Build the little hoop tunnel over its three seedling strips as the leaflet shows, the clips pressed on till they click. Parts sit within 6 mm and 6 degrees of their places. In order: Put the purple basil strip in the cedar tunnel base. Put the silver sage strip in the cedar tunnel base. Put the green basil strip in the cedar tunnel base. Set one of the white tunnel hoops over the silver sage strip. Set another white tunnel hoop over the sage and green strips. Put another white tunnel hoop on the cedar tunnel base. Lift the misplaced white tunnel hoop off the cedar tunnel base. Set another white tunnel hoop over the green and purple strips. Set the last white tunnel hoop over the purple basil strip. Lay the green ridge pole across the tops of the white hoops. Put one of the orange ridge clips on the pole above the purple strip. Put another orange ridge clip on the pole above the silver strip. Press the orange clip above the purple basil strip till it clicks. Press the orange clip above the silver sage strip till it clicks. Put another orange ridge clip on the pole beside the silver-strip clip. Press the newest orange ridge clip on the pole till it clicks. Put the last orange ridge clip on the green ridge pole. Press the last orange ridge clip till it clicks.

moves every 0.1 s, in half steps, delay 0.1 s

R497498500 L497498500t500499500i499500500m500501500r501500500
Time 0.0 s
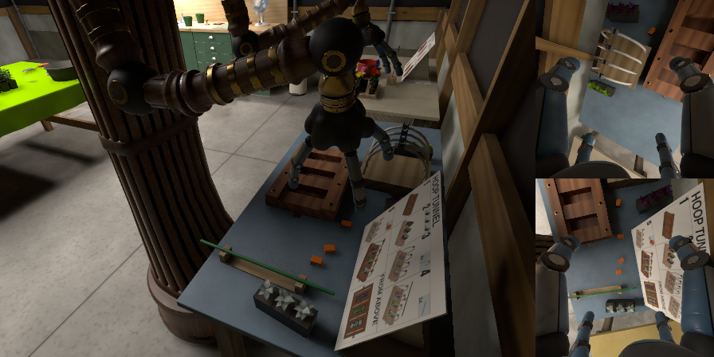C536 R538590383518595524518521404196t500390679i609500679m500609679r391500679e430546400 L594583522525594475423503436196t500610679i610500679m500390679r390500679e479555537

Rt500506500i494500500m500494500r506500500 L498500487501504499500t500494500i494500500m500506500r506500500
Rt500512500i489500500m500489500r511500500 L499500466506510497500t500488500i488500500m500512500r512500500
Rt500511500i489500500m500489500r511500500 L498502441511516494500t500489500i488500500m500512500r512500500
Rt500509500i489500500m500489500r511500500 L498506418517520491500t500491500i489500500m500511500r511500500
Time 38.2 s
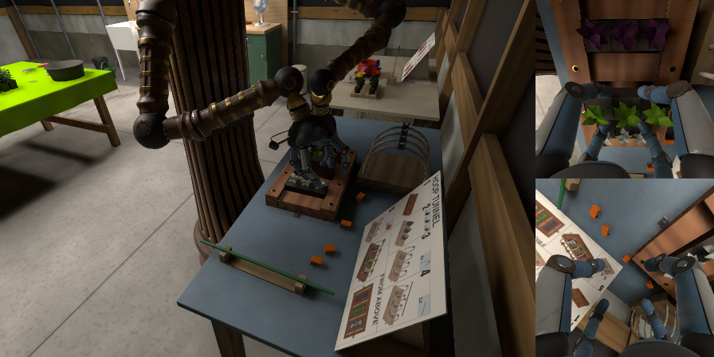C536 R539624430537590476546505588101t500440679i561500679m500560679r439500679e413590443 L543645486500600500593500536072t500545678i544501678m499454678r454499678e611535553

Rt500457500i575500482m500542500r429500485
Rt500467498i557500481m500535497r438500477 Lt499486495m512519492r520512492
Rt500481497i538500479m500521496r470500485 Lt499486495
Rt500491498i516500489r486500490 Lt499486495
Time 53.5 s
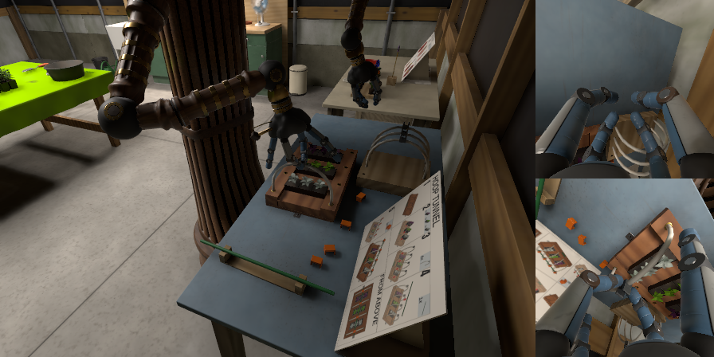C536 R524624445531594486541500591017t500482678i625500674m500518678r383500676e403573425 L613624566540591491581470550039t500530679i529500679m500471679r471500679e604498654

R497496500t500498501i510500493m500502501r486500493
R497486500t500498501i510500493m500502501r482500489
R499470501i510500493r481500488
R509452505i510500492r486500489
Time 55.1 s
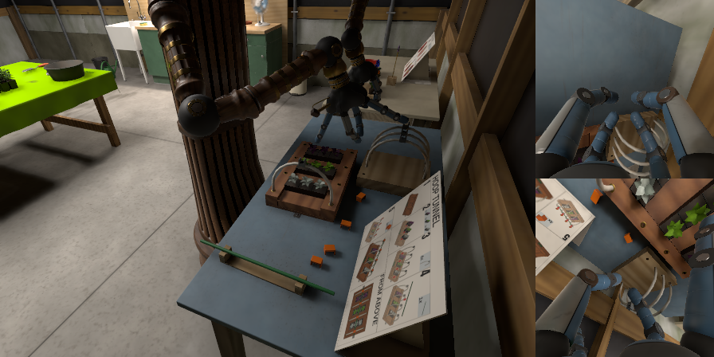C536 R575612465540591489541493591024t500478679i644500659m500521679r356500659e453574428 L613624566540591491581469550039t500530679i529500679m500471679r471500679e604498654

R593502538501500501500
R593502535500502506500
R594502537496502507500r497500497
R594502537495502509500
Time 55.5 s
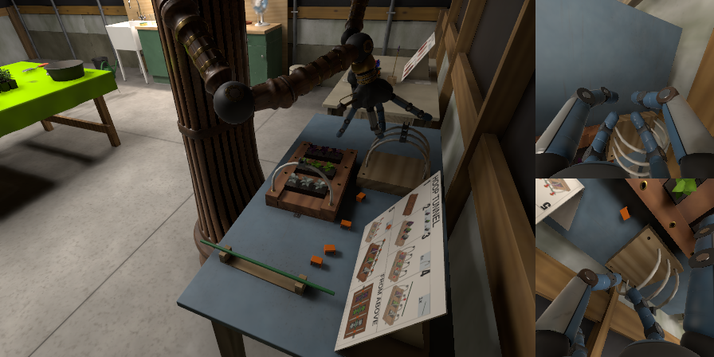C536 R596613473536593489542494590024t500478679i644500659m500521679r356500660e476568434 L613624566540591491581469550039t500530679i529500679m500471679r471500679e604498654

R590502535496502507500e605446549
R576500530497502503500
R557498521497500500500
R529498510
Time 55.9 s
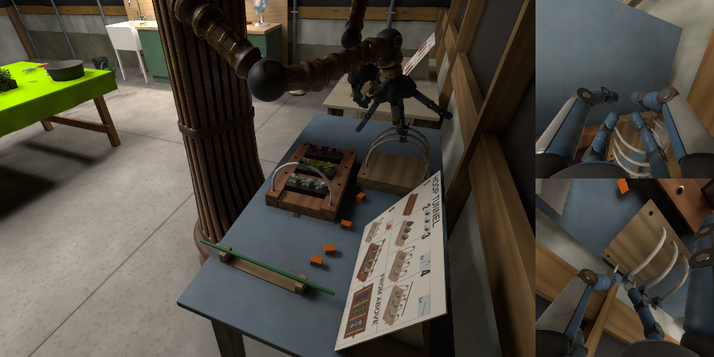C536 R615614480530594486544499590024t500478679i644500659m500521679r356500660e498558444 L613624566540591491581470550039t500530679i529500679m500471679r471500679e604498654

hold
hold
R497498497
R499502499
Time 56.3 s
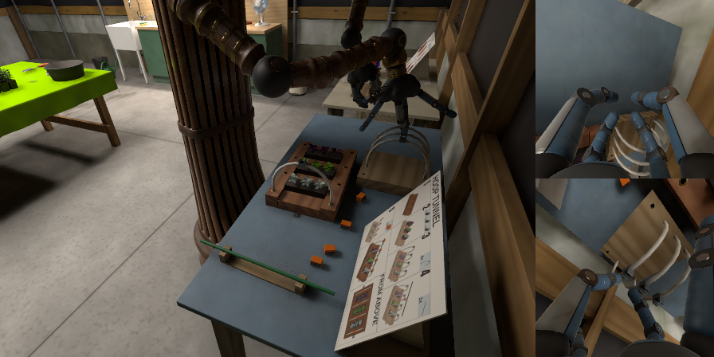C536 R617614481531594486543499590024t500478679i644500659m500521679r356500660e501556446 L613624566540591491581470550039t500530679i529500679m500471679r471500679e604498654

R500516497499500499500
R498532496
R497538497499500499500
R497538497t500502500m500498500r498500498
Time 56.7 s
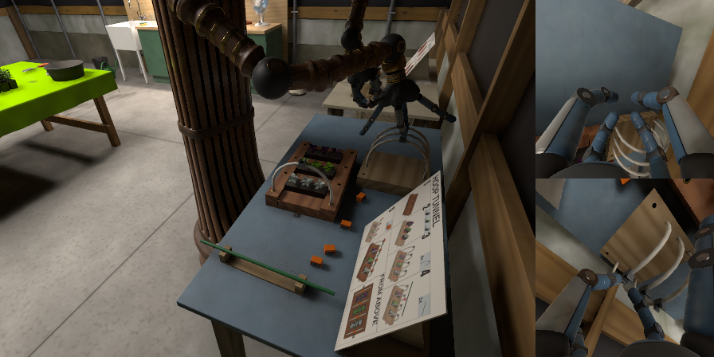C536 R618619481531594485543500590024t500478679i644500659m500521679r356500660e501557447 L613624566540591491581470550039t500530679i529500679m500471679r471500679e604498654

R497530500t500505500m500496500
R497520500m500496500
R497510500t500505500m500495500r497500497
Rt500505500m500495500
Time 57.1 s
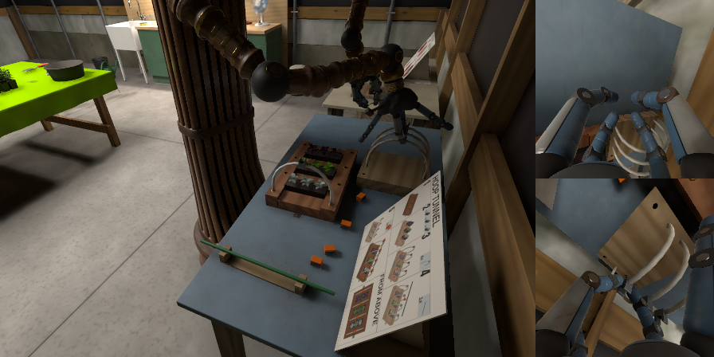C536 R618625480531594485543500590016t500483679i644500659m500518679r358500661e500560449 L613624566540591491581470550039t500530679i529500679m500471679r471500679e604498654

Rt500503500m500498500
Rt500508495i500499500m500488492r498500498
Rt500516489i497500503m500475483r501500501
Rt500522484i493500506m500466475r505500504
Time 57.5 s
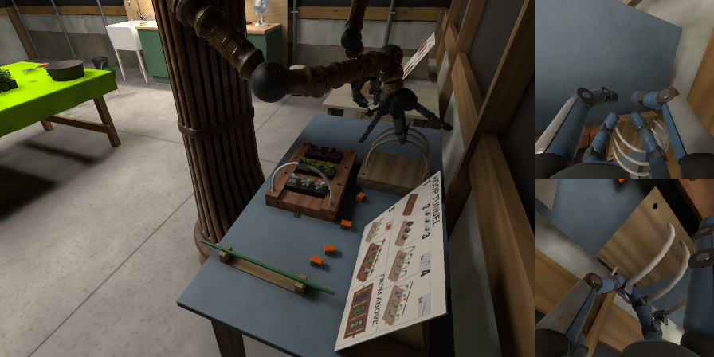C536 R618625480531594485543500590011t500485679i644500660m500516679r359500662e500560449 L613624566540591491581470550039t500530679i529500679m500471679r471500679e604498654

R497496500i490500508m500468477r507500505
R497484500t500521486i491500507r508500506
R496470499i492500505r508500506
R496452499i495500503r508500505e511478491
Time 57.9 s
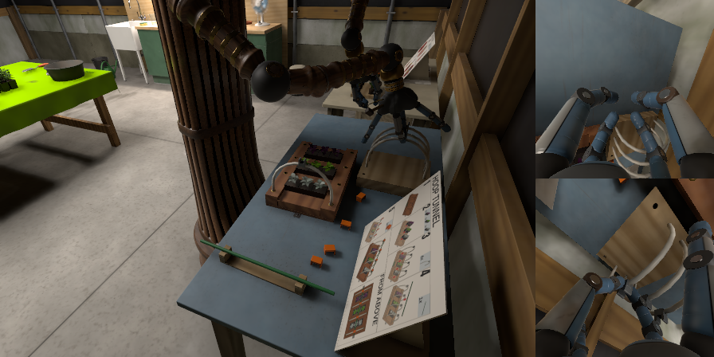C536 R618624480531594485543500590010t500487678i634500668m500515678r366500668e500560449 L613624566540591491581470550039t500530679i529500679m500471679r471500679e604498654

R492436500i495500503r505500503e512474487
R473424499i492500505e499478477
R449424496m500468477r504500502e482490467
R423440491e463504460
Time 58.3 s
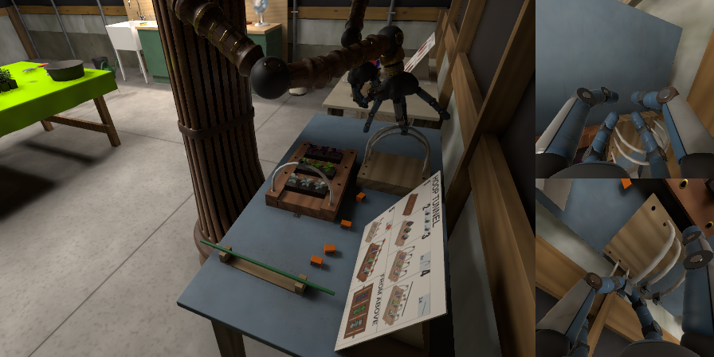C536 R614610480532594485543500590010t500487677i626500673m500516678r373500672e499556445 L613624566540591491581470550039t500530679i529500679m500471679r471500679e604498654

R405460490i497500501r505500503
R396474488r505500502
R395482489i498500501r504500502
R394486490500498503500i496500502
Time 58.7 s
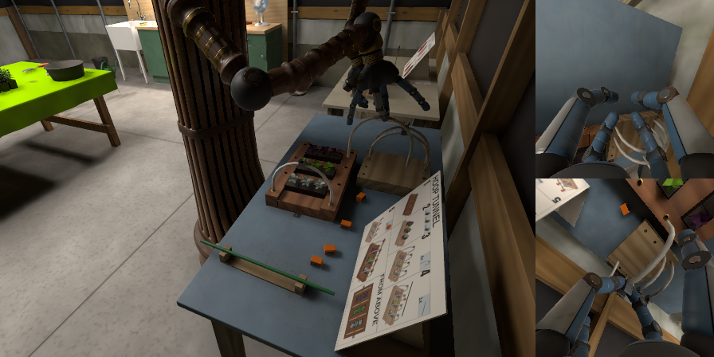C536 R594601478533593485543499590010t500487678i621500675m500515678r379500675e487560435 L613624566540591491581470550039t500530679i529500679m500471679r471500679e604498654

R394488490r504500501
R395486489e431520474
R394486490e431512471
R392488489500500503500e435484450
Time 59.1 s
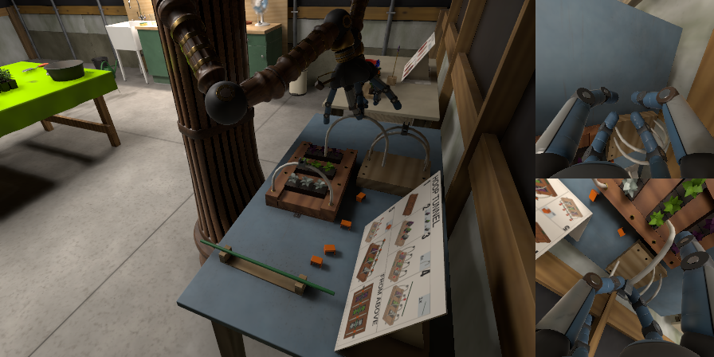C536 R572598476533593485542500591010t500487677i618500677m500515678r384500676e471567429 L613624566540591491581470550039t500530679i529500679m500471679r471500679e604498654

R392494489e437456433
R394502488500498503500e429466444
R398514489e418496470
R409538491
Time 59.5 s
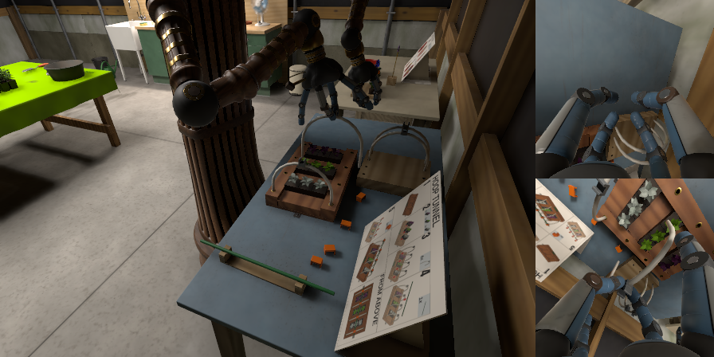C536 R549598474534593485541500591010t500487677i618500677m500515678r384500676e454562418 L613624566540591491581470550039t500530679i529500679m500471679r471500679e604498654

R426556494
R455560499
R480550498
R493528499
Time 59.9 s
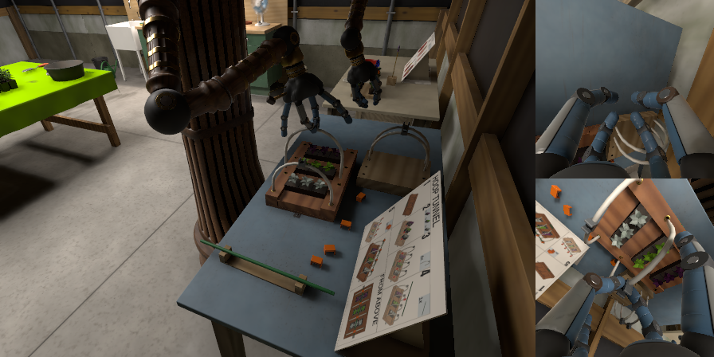C536 R537609473533593485541500591010t500487677i618500677m500515678r384500676e437566417 L613624566540591491581470550039t500530679i529500679m500471679r471500679e604498654

hold
hold
hold
R497500500501498501500
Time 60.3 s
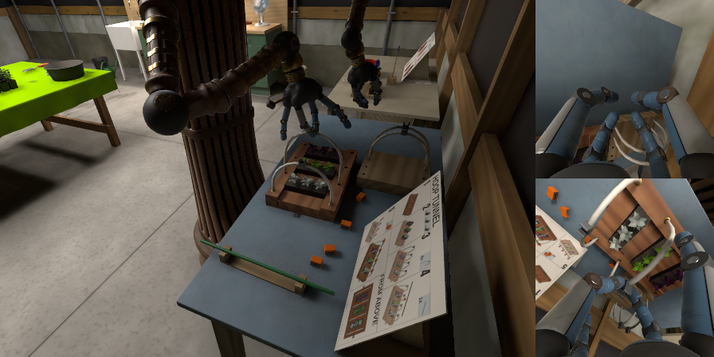C536 R536611473532594486541500591010t500487677i618500677m500515678r384500676e436567418 L613624566540591491581470550039t500530679i529500679m500471679r471500679e604498654

R499502499503498500500
R500506497
R497508497
R497510500
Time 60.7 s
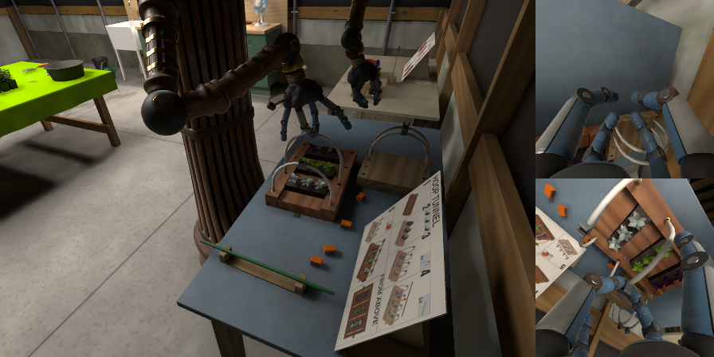C536 R537613472532594487540499591010t500487677i618500677m500515678r384500676e434567418 L613624566540591491581470550039t500530679i529500679m500471679r471500679e604498654

R496512502
R497518500
R497524500
R497532500
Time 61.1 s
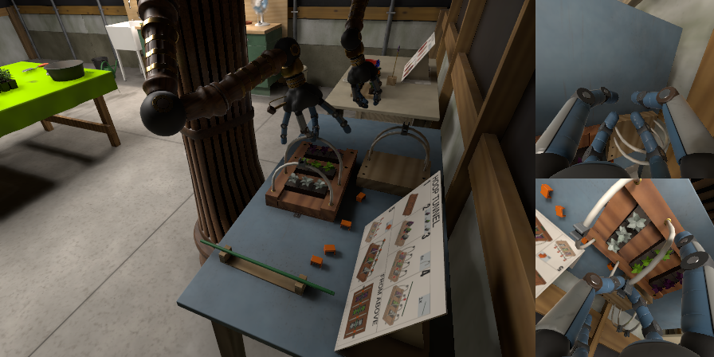C536 R537616472532594487541499591010t500487677i618500677m500515678r384500676e434568418 L613624566540591491581470550039t500530679i529500679m500471679r471500679e604498654

R497536500
R496532499
R494524500
hold
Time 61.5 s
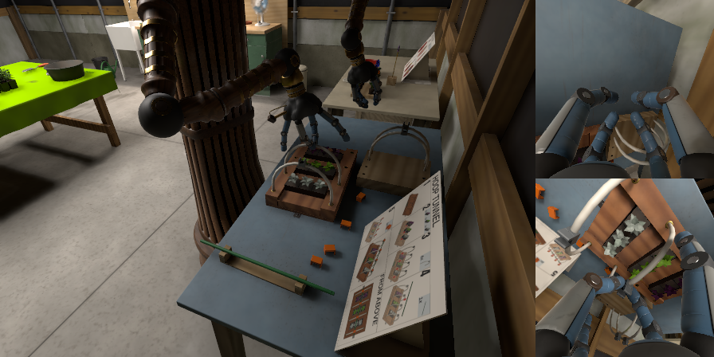C536 R537623472532594487541499591010t500487677i618500677m500515678r384500676e432569419 L613624566540591491581470550039t500530679i529500679m500471679r471500679e604498654

R497502500
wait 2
Rt500515490i499500500m499474483
Rt500505497m500491495
Rt500499500i501500500m500501500
Rt500499500i501500500
Rt500499500m500502500
Rt500498499m500502499
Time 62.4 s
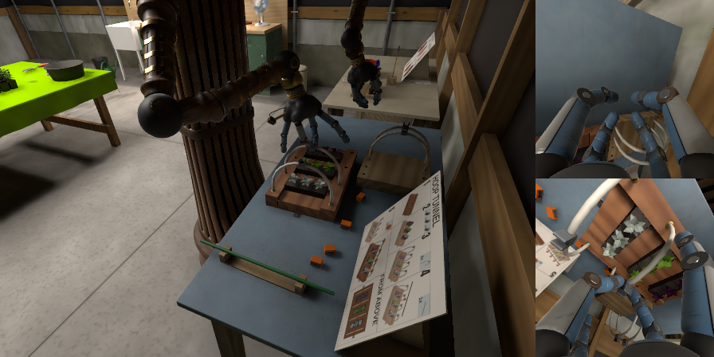C536 R537624472532594487540499591014t500484678i618500677m500518678r384500676e431570419 L613624566540591491581470550039t500530679i529500679m500471679r471500679e604498654

Rt500497499i502500499m500503499r498500499
Rt500497500
R497498500t500497501i511500494m500502501r488500494
R497486500t500498501i516500490r481500489
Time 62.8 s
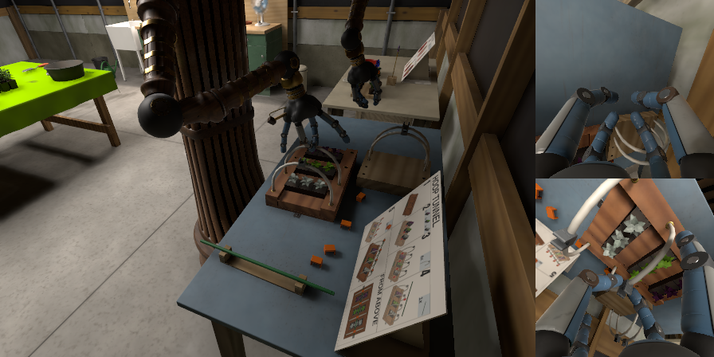C536 R537624472532594487541499591020t500481678i619500676m500520677r382500676e431570419 L613624566540591491581470550039t500530679i529500679m500471679r471500679e604498654

R499470501t500498501i520500487m500501501r482500490
R507452504i515500490r486500491
R526442508i511500491r489500492
R556452514501500499500t500499500i506500495r492500493
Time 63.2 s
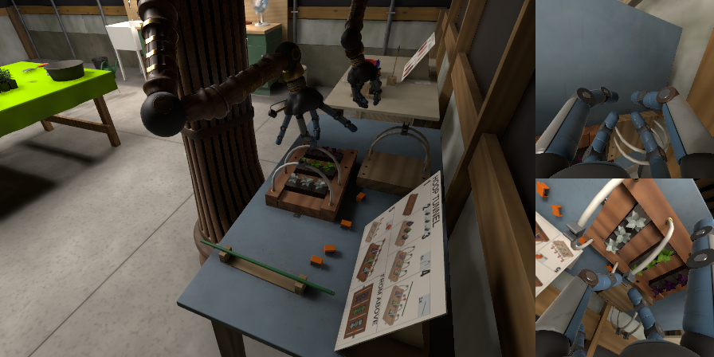C536 R538617473532594487540499591023t500479679i641500662m500521678r362500664e434568419 L613624566540591491581470550039t500530679i529500679m500471679r471500679e604498654

R581470522503500494500
R594486525504500490500i505500496r497500497
R597494525505500489500
R597500525505500489500
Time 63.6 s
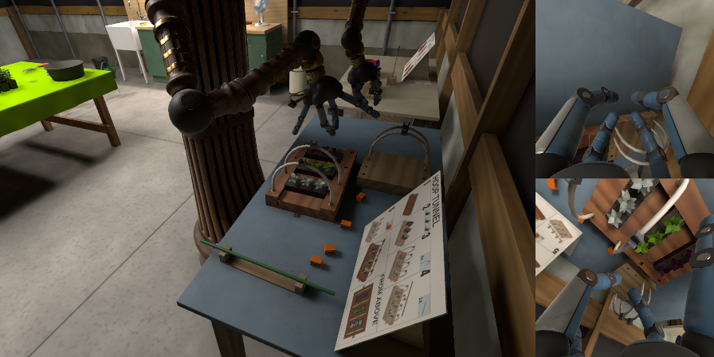C536 R557611477536593489540495591024t500478679i645500659m500521678r355500658e450568421 L613624566540591491581470550039t500530679i529500679m500471679r471500679e604498654

R596502524507500487500i501500499
R596504524505500489500
R598504524504500493500e574486526
R600504525500500497500e590474530
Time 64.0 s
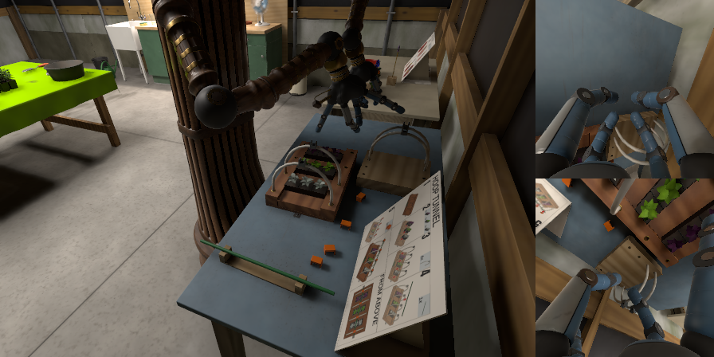C536 R579612483541591493540489591024t500478679i646500658m500521678r355500658e465568427 L613624566540591491581469550039t500530679i529500679m500471679r471500679e604498654

R600504525497500503500e599466538
R600504525495502506500e606460548
R600502525493504507500e608454555
R598502527492502509500
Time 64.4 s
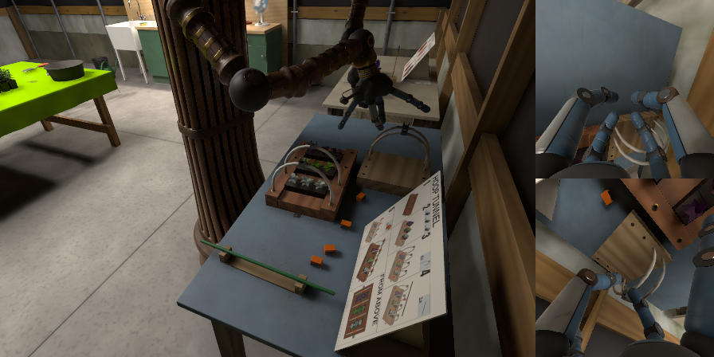C536 R601613488536593490542493591024t500478679i646500658m500521678r355500658e486561435 L613624566540591491581470550039t500530679i529500679m500471679r471500679e604498653

R596500524493502507500
R580500520494502503500
R561500514
R530498506499500499500
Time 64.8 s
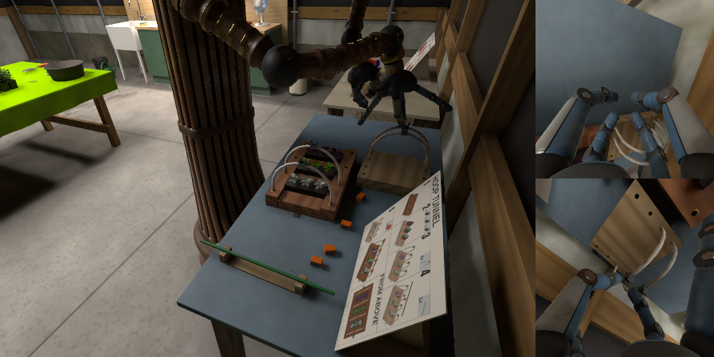C536 R621614493530594486543500590024t500478679i646500658m500521678r355500658e507551449 L613624566540591491581470550039t500530679i529500679m500471679r471500679e604498653

R507496498
hold
hold
R497500500
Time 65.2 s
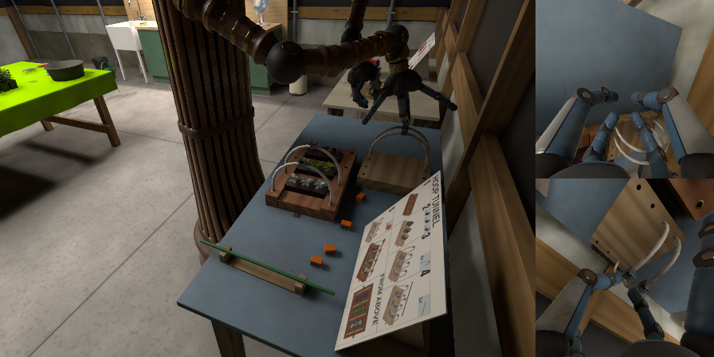C536 R623614493530594486543500590024t500478679i646500658m500521678r355500658e510549453 L613624566540591491581470550039t500530679i529500679m500471679r471500679e604498653

hold
hold
R497500500
hold
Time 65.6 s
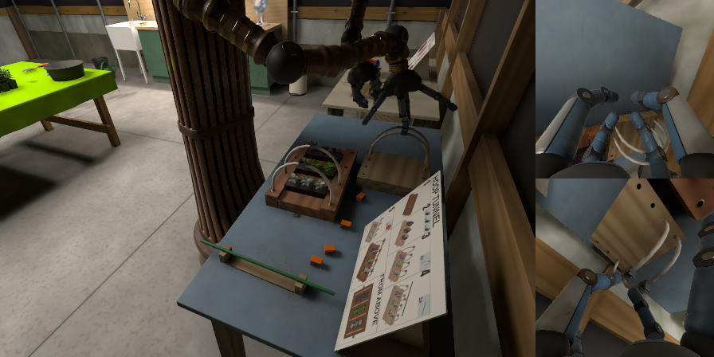C536 R623614494530594486543500590024t500478679i646500658m500521678r355500658e510549453 L613624566540591491581470550039t500530679i529500679m500471679r471500679e604498654

hold
hold
R500514503497500500500
R502532504496500502500
R500540506
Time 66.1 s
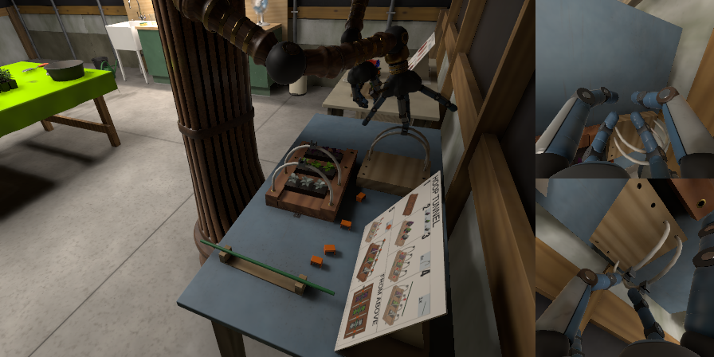C536 R624616493530594485544500590024t500478679i646500658m500521678r355500658e511550453 L613624566540591491581470550039t500530679i529500679m500471679r471500679e604498654

R499536501497498500500t500502500m500498500
R497528500t500504500m500496500e502504510
R496520499t500504500m500496500e503500506
Rt500505500m501496500
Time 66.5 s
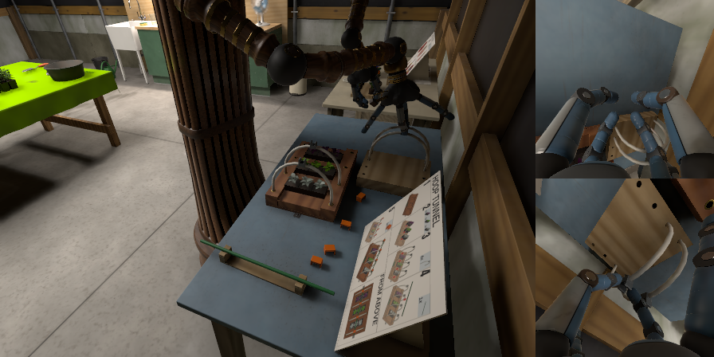C536 R624624494529594483543503590019t500480679i646500658m499519678r355500658e511552456 L613624566540591491581470550039t500530679i529500679m500471679r471500679e604498654

R496502502t500505500m501497501
Rt500503498i499500500m501495498r500500501
Rt500511492i496500504m501482488r504500504
R497500500t500519486i492500506m501471478r508500506
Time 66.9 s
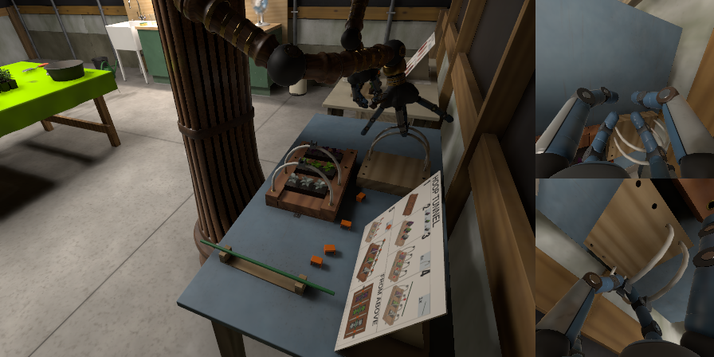C536 R624625494530594483543502590013t500484679i645500658m499516679r354500657e511552456 L613624566540591491581470550039t500530679i529500679m500471679r471500679e604498653

Ri492500506m500473480r508500506
Rt500513492i492500506m500482488r508500506
Rt500508496i492500506m500489493r508500506
R496496499i492500505r508500505
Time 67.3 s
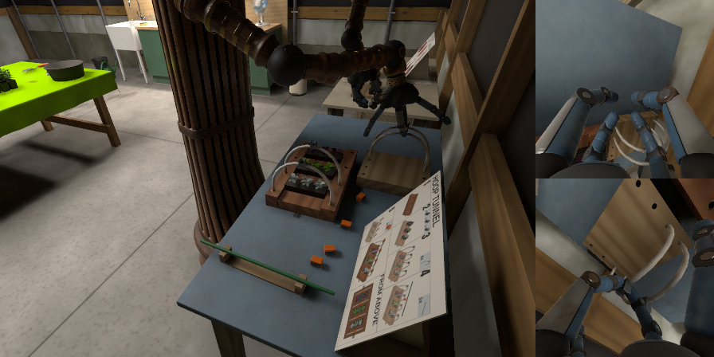C536 R624625494530594483543502590010t500484677i637500665m500514677r363500664e511552456 L613624566540591491581470550039t500530679i529500679m500471679r471500679e604498654

Ri492500505m500488493r508500505
R497496500i492500505r508500505
Ri492500505r508500505
Ri491500505r509500505
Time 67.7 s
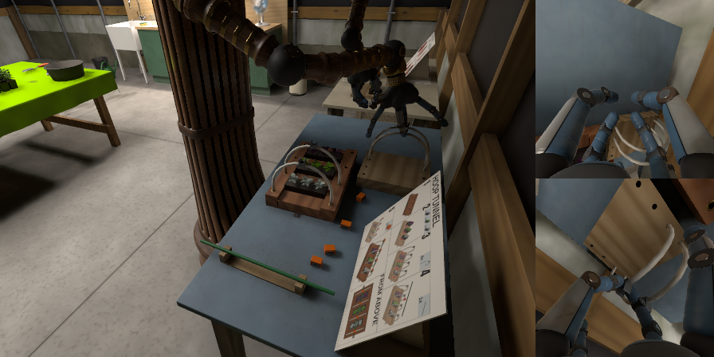C536 R624625494530594483543503590011t500484678i627500671m500514677r372500671e511552456 L613624566540591491581470550039t500530679i529500679m500471679r471500679e604498654

Ri492500504r508500504
R496490499
R494478500i496500502r504500502
R497458500
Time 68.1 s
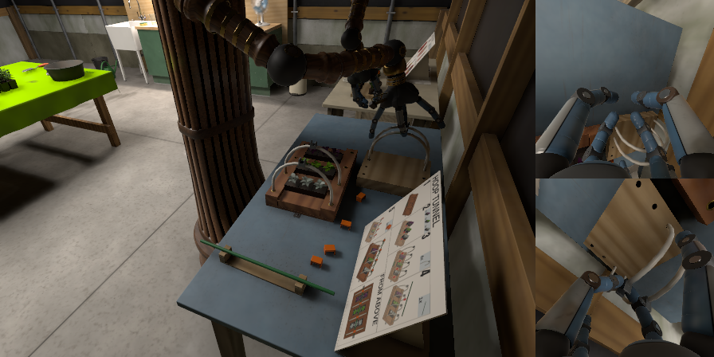C536 R624625494530594483543503590011t500484678i618500676m500514677r382500676e511552456 L613624566540591491581470550039t500530679i529500679m500471679r471500679e604498654

R497434500
R481422493
R454424484t500510495m500486492
R426440474t500512493m500483489e460498440
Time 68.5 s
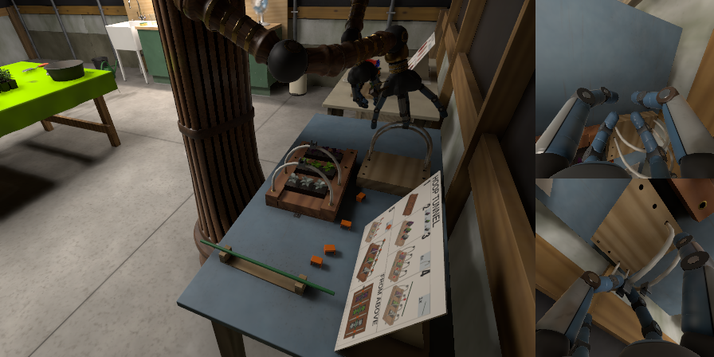C536 R623612493530594483543502590011t500484678i616500677m500514677r384500677e511548452 L613624566540591491581470550039t500530679i529500679m500471679r471500679e604498654

R404462465t500514491m500479487e443512432
R394482464501500501500t500516490m500476484e430526437
R390494468t500518489m500474482e426530444
R390496479501498501500t500520487m500471479
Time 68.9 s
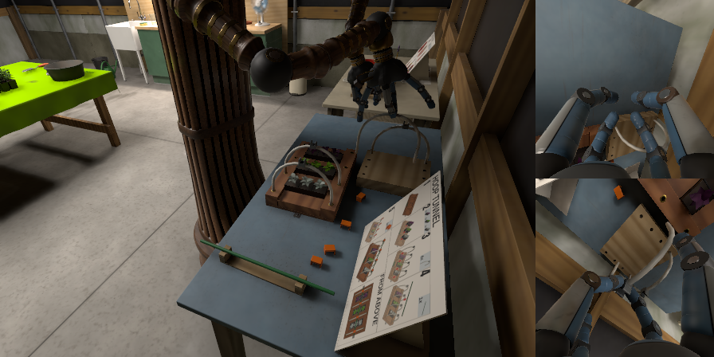C536 R604603487531594484543501591010t500484677i616500677m499514677r384500677e498551438 L613624566540591491581470550039t500530679i529500679m500471679r471500679e604498654

R389496492
R387496506
R388496523
R392498536500500503500e459524491
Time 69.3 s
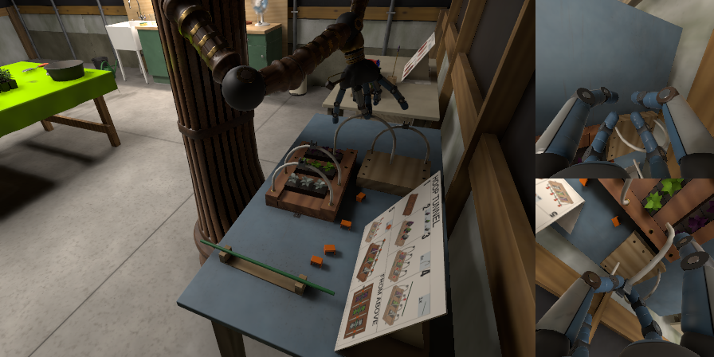C536 R581602485532593485542500591010t500485677i616500677m499514677r384500677e481559429 L613624566540591491581470550039t500530679i529500679m500471679r471500679e604498654

R397500546e469518495
R401508550e483496486
R405520551e495476476
R423532541500498503500e498476479
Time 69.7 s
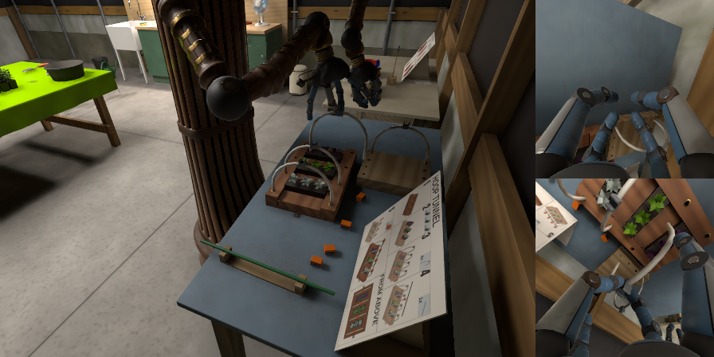C536 R559602494532593485541500591010t500485677i616500677m499514677r384500677e473562427 L613624566540591491581470550039t500530679i529500679m500471679r471500679e604498654

R454544525e493496490
R479538511503500503500e490506499
R490518505t500518489i499500500m500474482r501500500
Rt500519488m500472481
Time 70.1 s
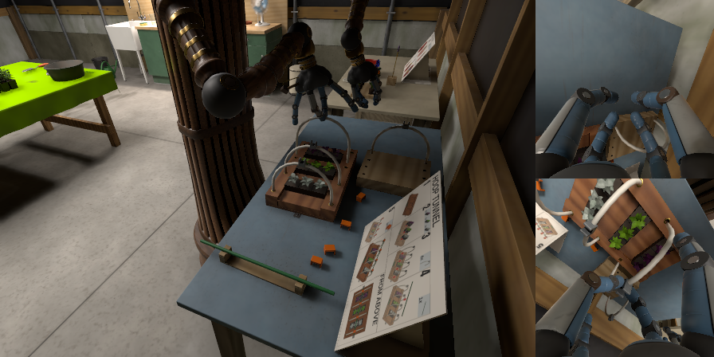C536 R549610500532594485541500591010t500485677i616500677m499514677r384500677e471560424 L613624566540591491581470550039t500530679i529500679m500471679r471500679e604498654

Rt500514492i499500500m500479487r502500501
Rt500508496i498500501m500487493r502500501
Ri499500500m500488493r501500500
R497500500i501500500
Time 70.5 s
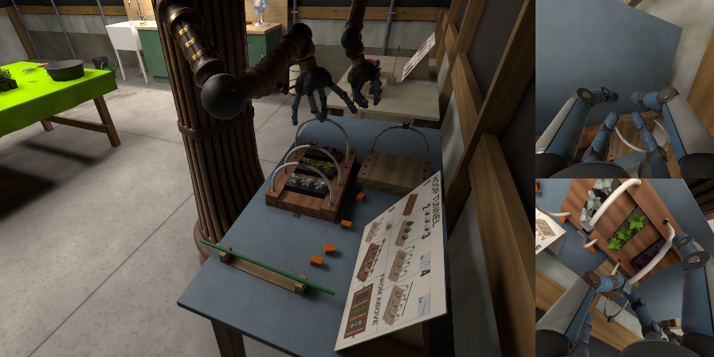C536 R548611500531594486541500591011t500484678i614500678m499514677r386500678e471560424 L613624566540591491581470550039t500530679i529500679m500471679r471500679e604498654

R500504500497498503500r498500499
R503506500496496504500
R501508499
R499508499
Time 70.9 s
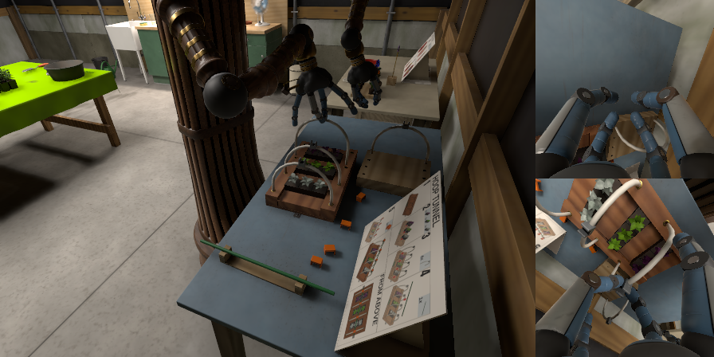C536 R549611500530594485540502592011t500484678i615500677m499514677r385500677e472560424 L613624566540591491581470550039t500530679i529500679m500471679r471500679e604498654

R497510500
R494512500
R494518500
R497526500
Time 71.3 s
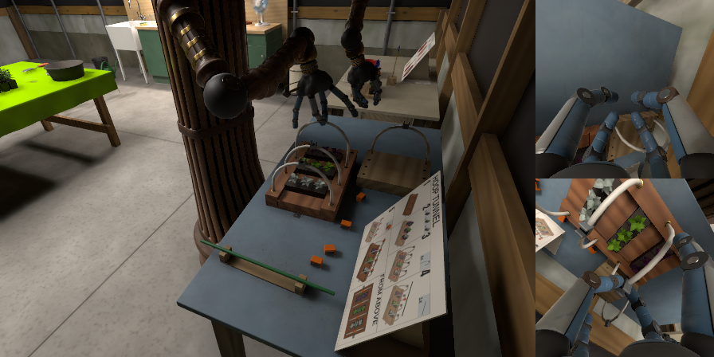C536 R549614500529594485539503592011t500484678i615500677m499514677r385500677e472561425 L613624566540591491581470550039t500530679i529500679m500471679r471500679e604498654

R500538500t500511493m500485491
R501544499t500514492m500482490
R500538497t500516490m500479487
R499524499t500511493m501483488
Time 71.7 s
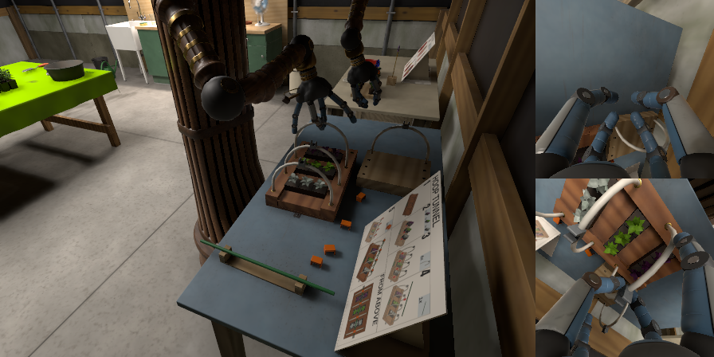C536 R549621500529594485539503592000t500490674i617500677m499507673r385500677e470563425 L613624566540591491581470550039t500530679i529500679m500471679r471500679e604498653

R497512500499500499500t500513491m501481486
R499504499t500514491i495500502m501480485
hold
Ri494500503
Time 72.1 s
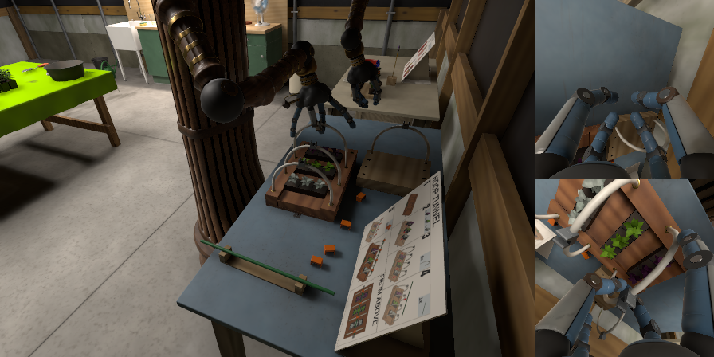C536 R549624500528595485539503592000t500491674i621500674m500505672r385500677e469564426 L613624566540591491581470550039t500530679i529500679m500471679r471500679e604498654

hold
R497498500500500500500
hold
Rt500513490m500481485
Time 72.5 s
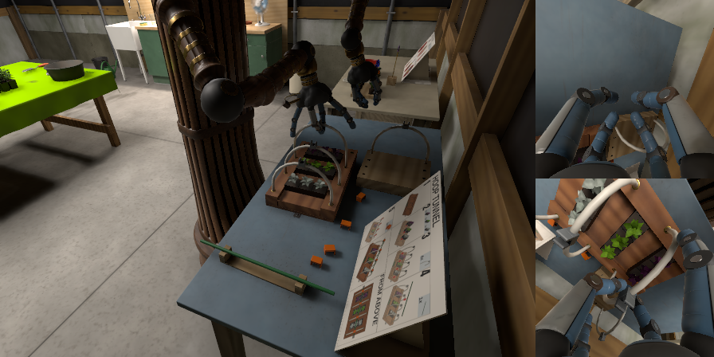C536 R549624500527595485539503592000t500491674i621499675m500505672r385500677e469564426 L613624566540591491581470550039t500530679i529500679m500471679r471500679e604498653

Rt500512490m500482485
hold
Rt500507494i491501504m501488490r506500502
Rt500501498m501497497r509500503
Rt500495502m500505502r509500503
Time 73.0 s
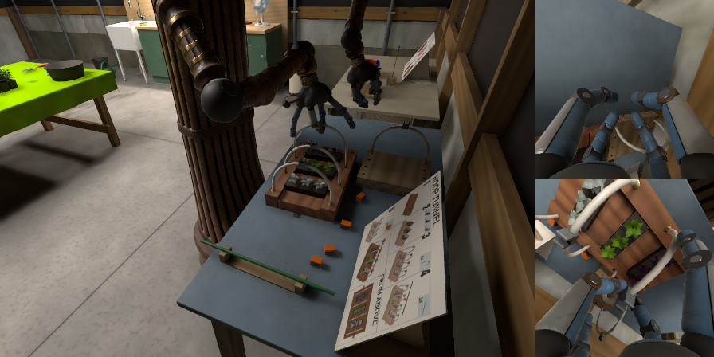C536 R548624500527595485539503592000t500491673i620500675m500505671r388500678e470564426 L613624566540591491581470550039t500530679i529500679m500471679r471500679e604498654

Rt500491504m500512506r504500502
Ri497500501r491500497
Rt500504498i504500498m500496497r483500493
Rt500516491m500479486
